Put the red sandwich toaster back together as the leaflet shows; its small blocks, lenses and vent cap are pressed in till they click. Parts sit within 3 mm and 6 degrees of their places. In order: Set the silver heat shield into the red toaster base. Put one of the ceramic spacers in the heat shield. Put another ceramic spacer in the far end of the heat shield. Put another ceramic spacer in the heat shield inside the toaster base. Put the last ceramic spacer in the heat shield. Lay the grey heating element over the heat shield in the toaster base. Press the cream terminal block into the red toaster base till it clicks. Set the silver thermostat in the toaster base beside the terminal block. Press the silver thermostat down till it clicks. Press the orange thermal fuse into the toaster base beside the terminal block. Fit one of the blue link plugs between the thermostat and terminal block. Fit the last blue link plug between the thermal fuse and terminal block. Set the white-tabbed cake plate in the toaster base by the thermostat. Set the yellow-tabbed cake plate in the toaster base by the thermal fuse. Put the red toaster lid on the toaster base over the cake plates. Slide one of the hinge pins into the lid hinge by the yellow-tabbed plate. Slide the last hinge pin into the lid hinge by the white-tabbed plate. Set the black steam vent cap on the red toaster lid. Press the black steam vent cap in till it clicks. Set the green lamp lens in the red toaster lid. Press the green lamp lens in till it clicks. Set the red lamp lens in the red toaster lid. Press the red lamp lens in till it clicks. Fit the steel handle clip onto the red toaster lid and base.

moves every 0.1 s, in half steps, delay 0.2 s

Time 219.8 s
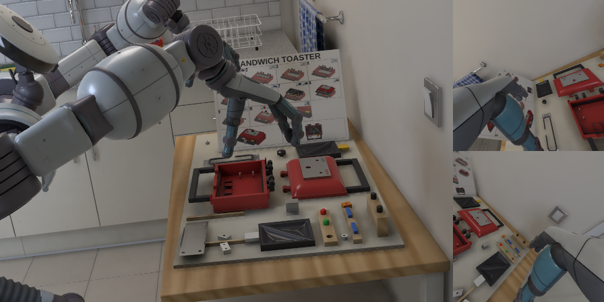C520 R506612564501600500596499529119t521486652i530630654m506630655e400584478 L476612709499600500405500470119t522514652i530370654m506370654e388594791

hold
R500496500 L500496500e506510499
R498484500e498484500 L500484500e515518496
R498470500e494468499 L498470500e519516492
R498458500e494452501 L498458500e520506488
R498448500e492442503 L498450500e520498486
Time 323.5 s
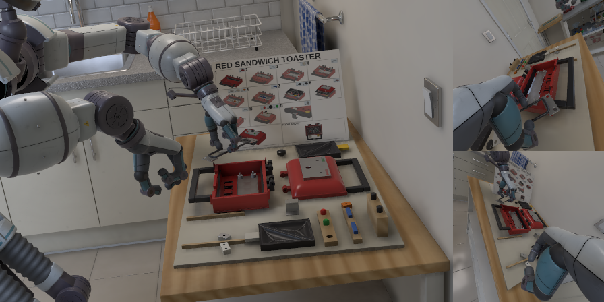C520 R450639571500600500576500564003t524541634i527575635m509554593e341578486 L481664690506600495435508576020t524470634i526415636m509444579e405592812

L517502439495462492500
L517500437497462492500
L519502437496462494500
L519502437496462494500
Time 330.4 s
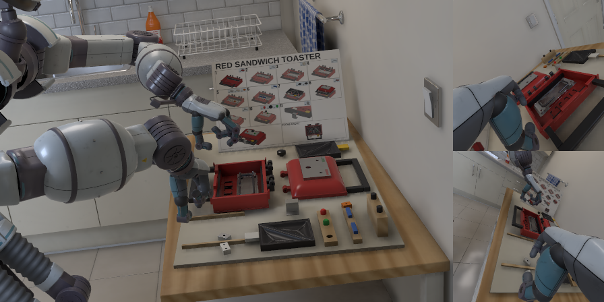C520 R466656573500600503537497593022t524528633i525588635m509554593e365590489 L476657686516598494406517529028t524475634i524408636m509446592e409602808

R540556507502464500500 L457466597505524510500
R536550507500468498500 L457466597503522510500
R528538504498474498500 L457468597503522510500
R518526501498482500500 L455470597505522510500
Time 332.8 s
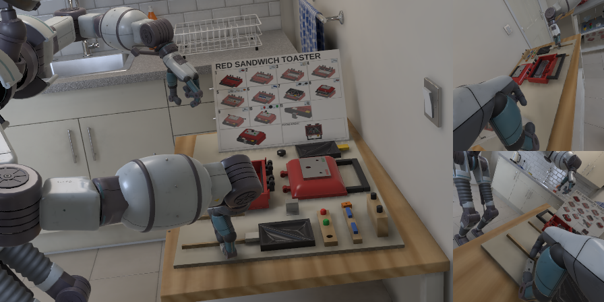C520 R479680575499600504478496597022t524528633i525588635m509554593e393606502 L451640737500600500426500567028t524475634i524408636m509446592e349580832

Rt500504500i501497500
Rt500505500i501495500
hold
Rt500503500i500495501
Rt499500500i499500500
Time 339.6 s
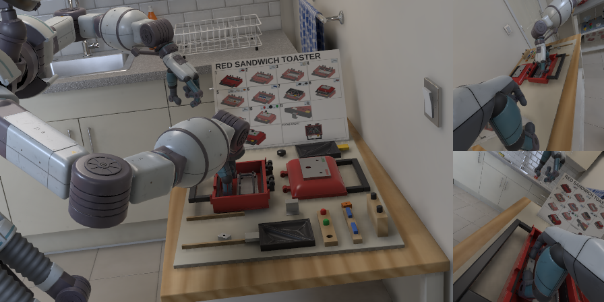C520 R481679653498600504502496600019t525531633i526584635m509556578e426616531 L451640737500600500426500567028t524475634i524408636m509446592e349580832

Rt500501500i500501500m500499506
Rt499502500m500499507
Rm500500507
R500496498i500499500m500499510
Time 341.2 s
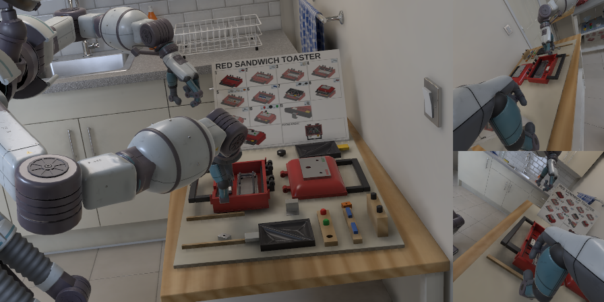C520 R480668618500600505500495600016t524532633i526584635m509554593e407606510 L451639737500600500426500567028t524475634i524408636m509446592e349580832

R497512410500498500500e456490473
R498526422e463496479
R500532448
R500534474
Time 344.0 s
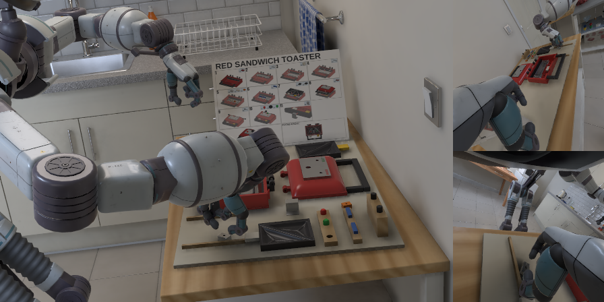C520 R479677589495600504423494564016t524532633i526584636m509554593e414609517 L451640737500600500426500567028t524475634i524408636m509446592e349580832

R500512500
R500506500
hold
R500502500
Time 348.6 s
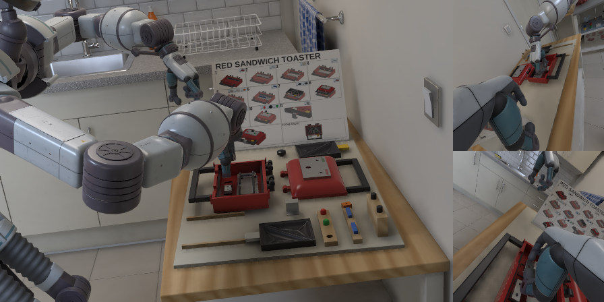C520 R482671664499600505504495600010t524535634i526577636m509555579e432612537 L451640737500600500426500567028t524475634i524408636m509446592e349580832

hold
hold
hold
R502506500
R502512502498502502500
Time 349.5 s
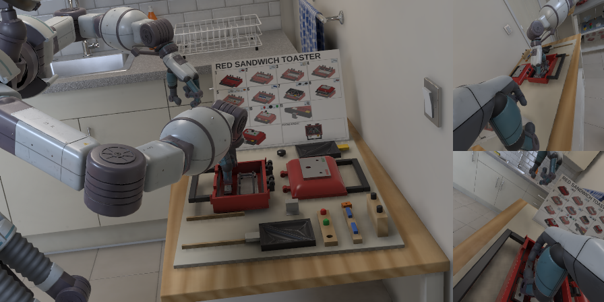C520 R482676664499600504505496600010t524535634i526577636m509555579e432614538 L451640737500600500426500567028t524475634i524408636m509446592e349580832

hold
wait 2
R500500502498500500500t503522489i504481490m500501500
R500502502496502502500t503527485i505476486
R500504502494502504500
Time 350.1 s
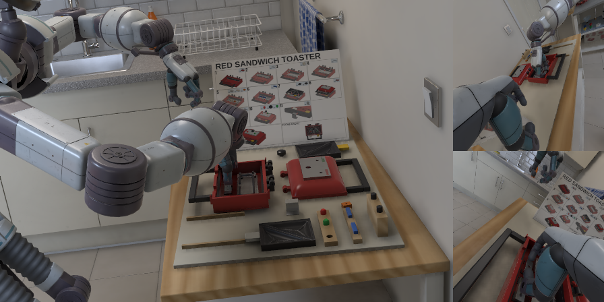C520 R482676664498600503505497600010t524535634i526577636m509555579e432614539 L451640737500600500426500567028t524475634i524408636m509446592e349580832

R500506500t504529485i504474485
R500510500
R500514498t505529484
R500516498500500500500
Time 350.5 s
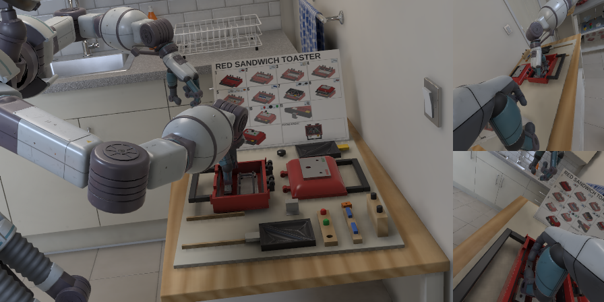C520 R482677665497600500506500600010t523535634i527577636m509556579e434614540 L451639737500600500426500567028t524475634i524408636m509446592e349580832

R498520498
R498524498t504530482i504476487
R498528498t504530483i505475486
R498532498
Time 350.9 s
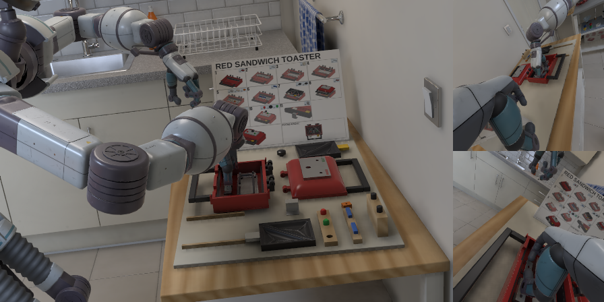C520 R482677665497600501506499600011t524534635i527576634m509556579e434614540 L451639737500600500426500567028t524475634i524408636m509446592e349580832

R498536498
R500540498
R498544498
R504504500500500500500
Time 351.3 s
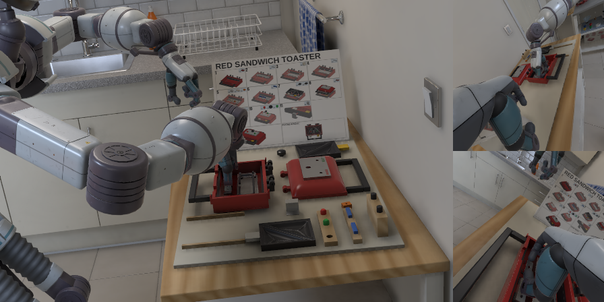C520 R482677665498600501506500600011t523534635i527576634m509556579e434615540 L450639737500600500426500567028t524475634i524408636m509446592e349580832

hold
hold
L500500500
hold
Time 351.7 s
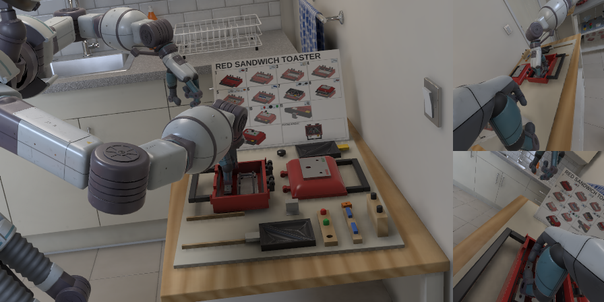C520 R482677665498600500506500600011t524534636i527575634m509556579e434615541 L451640737500600500426500567028t524475634i524408636m509446592e349580832

hold
R502502500500500500500
hold
hold
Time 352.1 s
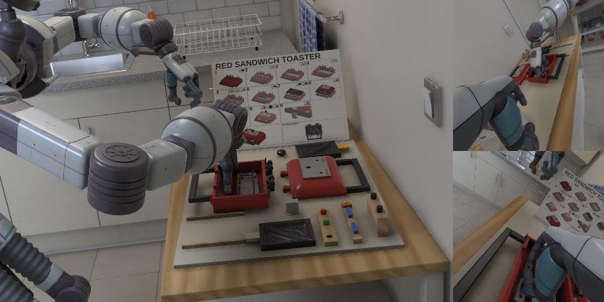C520 R482677665498600500506500600011t524534636i527575635m509556579e434615541 L451640737500600500426500567028t524475634i524408636m509446592e349580832

L500500500
R502502500
R500500500
hold
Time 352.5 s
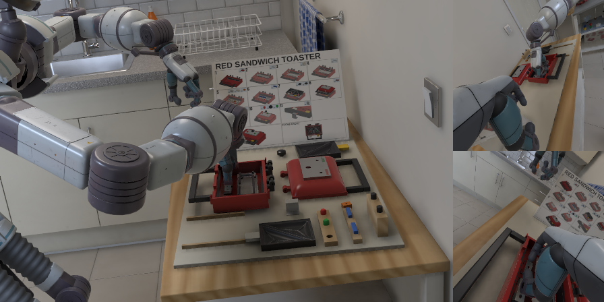C520 R482677665498600500506500600011t524534636i527575635m509556579e434614541 L451640737500600500426500567028t524475634i524408636m509446592e349580832

hold
hold
Rt501520490i503484492
Rt500504499i500497499
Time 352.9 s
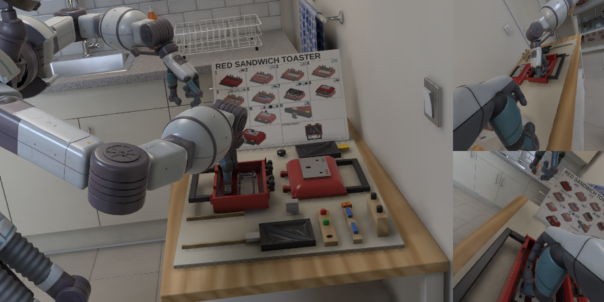C520 R482677665498600500506500600011t524534636i527575635m509556579e434614540 L451640737500600500426500567028t524475634i524408636m509446592e349580832

Rt500499500i500501500
hold
Rt500498500i500502500
Rt500498500i500502500m500500501
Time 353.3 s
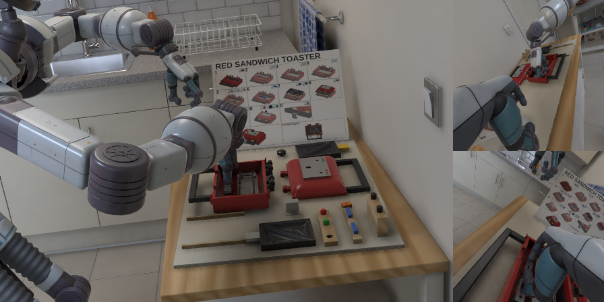C520 R482677665498600500506500600011t524534636i527575635m509556579e434614540 L451640737500600500426500567028t524475634i524408636m509446592e349580832

Rt500497498i499506500m500499506
Rt500499498i499506500m500498509
Rt500501498m500498509
Rm500500507
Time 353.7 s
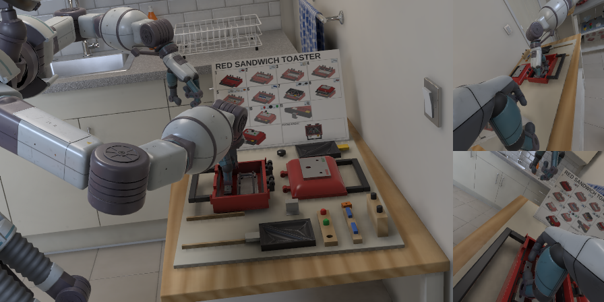C520 R482677665498600500506500600014t524532635i526578635m509555581e434614540 L451640737500600500426500567028t524475634i524408636m509446592e349580832

Ri500503501m500501505
Rt500501500
hold
Ri499503501
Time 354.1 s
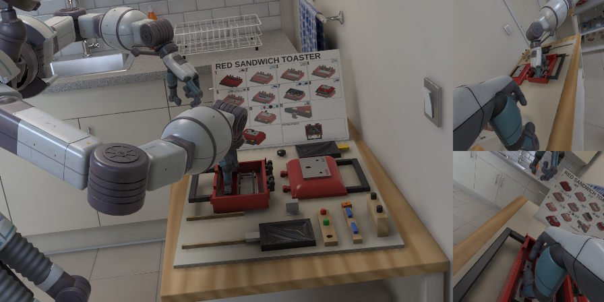C520 R482677665498600500506500600015t524533633i526582635m509554591e433615540 L451640737500600500426500567028t524475634i524408636m509446592e349580832

R500500502502500500500
R502500498508500499500
R502498496512500497500
R500496494512500497500i500501500
R500494494510500497500i500499500
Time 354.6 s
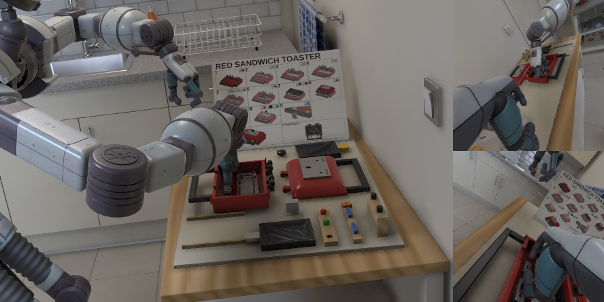C520 R483677665498600503506497600016t524533634i525584636m509555592e432616539 L451640737500600500426500567028t524475634i524408636m509446592e349580832

R500496496506500498500i500498499
hold
hold
hold
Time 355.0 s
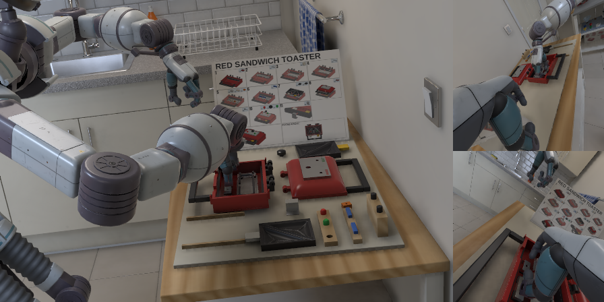C520 R483676664501599511506489599015t524533634i525584636m509555592e429618536 L451640737500600500426500567028t524475634i524408636m509446592e349580832

hold
Rt500502500i500497500
Rt500504500i501495500
hold
Rt500503499i501495500
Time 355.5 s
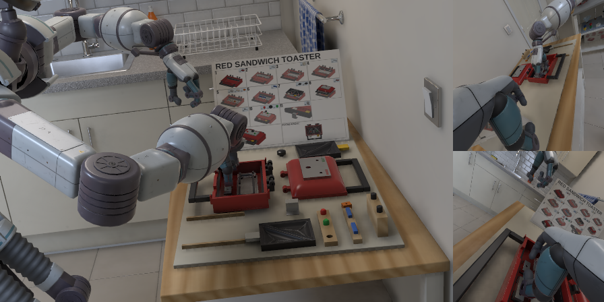C520 R483676664500599511506489599014t524533634i526583635m509555592e429618536 L451640737500600500426500567028t524475634i524408636m509446592e349580832

Ri500495500
Rt500502500i500495500
Rt500502500i501495500
Rt500503500i501495500
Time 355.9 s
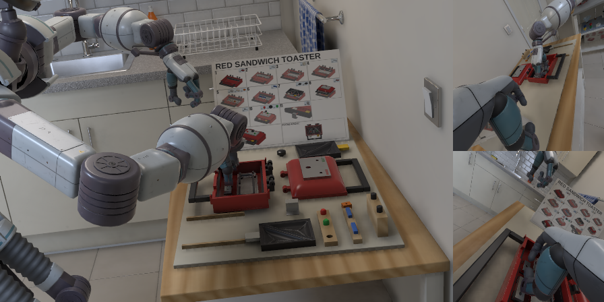C520 R483676664500599511506489599007t524538633i527576635m509555592e429618536 L451640737500600500426500567028t524475634i524408636m509446592e349580832

Rt500504500i501495500
Rt500504500i500495500
Rt500504500i500495500
Rt500504500
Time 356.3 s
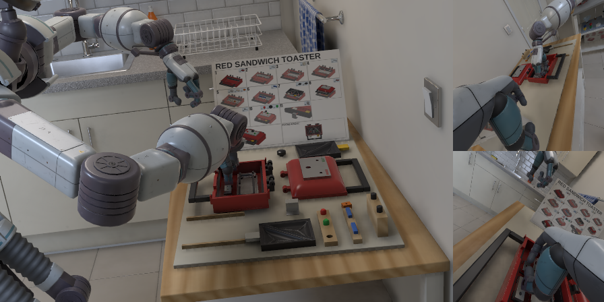C520 R483676664500599511506489599001t524541633i528570635m509555592e429618536 L451640737500600500426500567028t524475634i524408636m509446592e349580832

Rt500504500
Rt500504500
R500502500t500505500
R500506500t500505500
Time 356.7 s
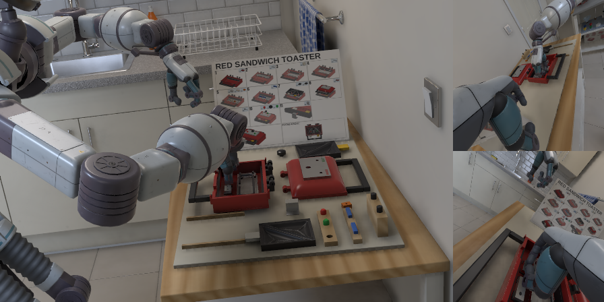C520 R483676664500599511506489599000t524545633i528565635m509555592e429618536 L451640737500600500426500567028t524475634i524408636m509446592e349580832

R500510500t500501499i500498499
R500512500t500501499m500500498
R500514500t501503498i501495498m500500496
R498516500t502513493i503487492
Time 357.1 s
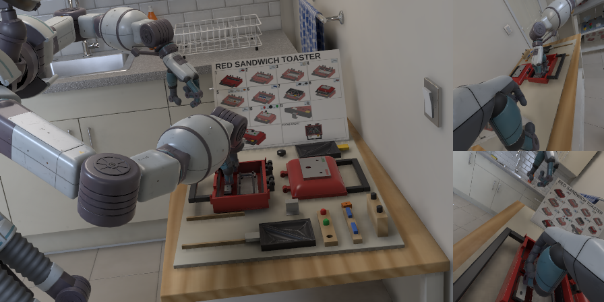C520 R483677664500599511506489599000t524549633i528566636m509555592e429618536 L451640737500600500426500567028t524475634i524408636m509446592e349580832

R498520500t504522487i505479486m500500496
R500524500t504525485i505478484m500500496
R500528500i505478485m500500496
R500532500m500500496
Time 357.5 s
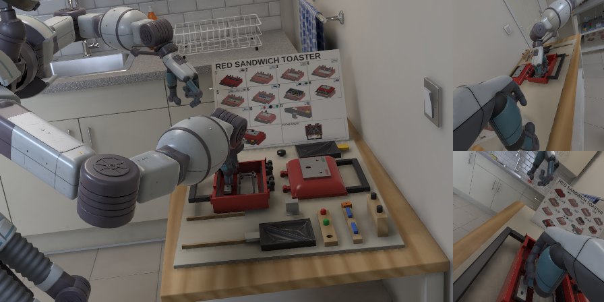C520 R483677664501599511506489599000t524549632i528563633m509555588e429619536 L451640737500600500426500567028t524475634i524408636m509446592e349580832

R500536500m500500496
R500542500m500500496
R500544500m500500496
R504504500t505524486i505478486m500501497
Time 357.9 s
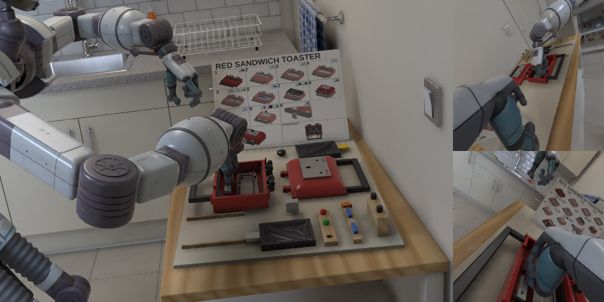C520 R483678664501599511506489599000t524550631i528564633m509555583e429619536 L450639737500600500426500567028t524475634i524408636m509446592e349580832

R502504500
Rt505523485i505479485
Rt505523484
Rt505522484i506480484
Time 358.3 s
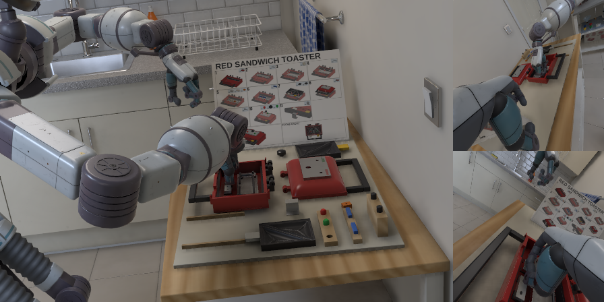C520 R483677664500599510506490599000t524550632i528563634m509556579e429619537 L451640737500600500426500567028t524475634i524408636m509446592e349580832

Ri506481485
R498502500t504520484i505482485 L502502500
R498484500t503512490i504491491m500499503
R502462498t501494498i501509499m500498509
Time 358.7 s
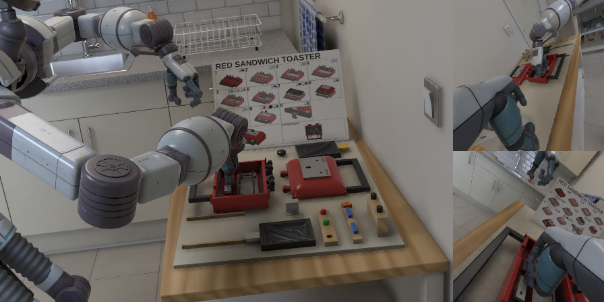C520 R483678664501599510506490599000t524550632i528563634m509556579e429619537 L451640737500600500426500567028t524475634i524408636m509446592e349580832

R515436489500502500500t500481503i499522503m500499508e507466492
R526432480500506500500t499480503i498522504m500500506e505462488
R538450473500518500500t499486502i498514503m500500507e497468482
R547478467500530502500t500496500i499503501
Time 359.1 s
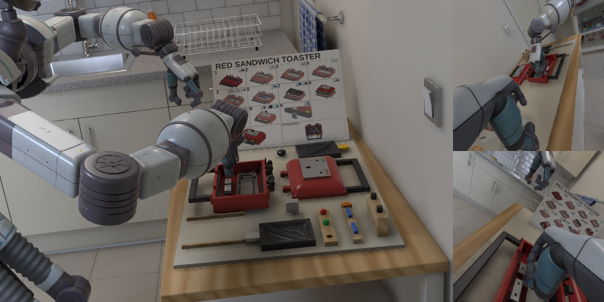C520 R484670663500599511506489599000t524544630i528572633m509554586e429616536 L451640737500600500426500567028t524475634i524408636m509446592e349580832

R557490460500538500500t501501500
R564498455500538500500i500498500
R568500451500538500500t500502500
R570502451500538498500i500498499e491488485
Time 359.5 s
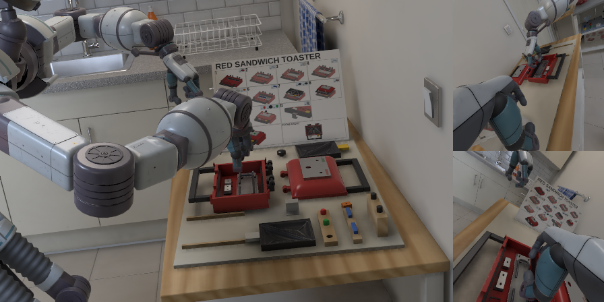C520 R494663656502599510526490596017t524531633i526585636m509554593e428611532 L451640737500600500426500567028t524475634i524408636m509446592e349580832

R572502451500538498500t500502500
R570500451498538498500
R570500451498538500500
R572500451498538498500i500499500
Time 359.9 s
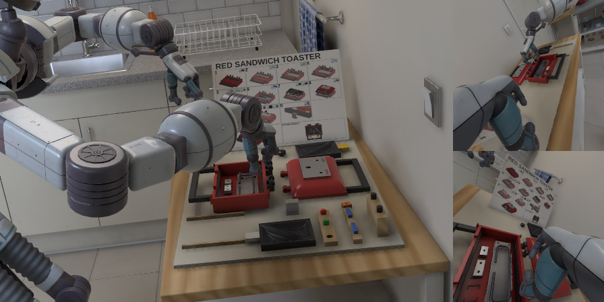C520 R509663646505599510551489585014t524533633i526583635m509554593e426609529 L451640737500600500426500567028t524475634i524408636m509446592e349580832

R572502451500540498500t500501500e504496502
R570502451500540498500e506494504
R570500451498538498500
R572500451498538498500
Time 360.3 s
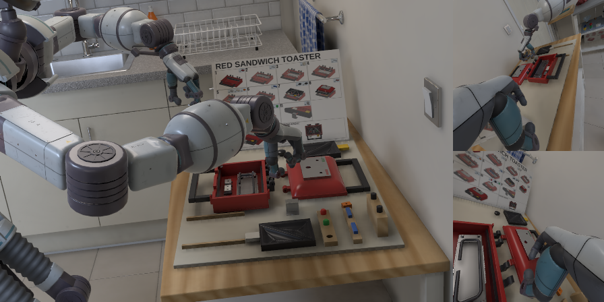C520 R524663635507599508573490567013t524534633i526582635m509554593e427608529 L451640737500600500426500567028t524475634i524408636m509446592e349580832

R570504453498538498500
R568506455498538500500
R561510458498538500500
R555516464498538498500e518504523
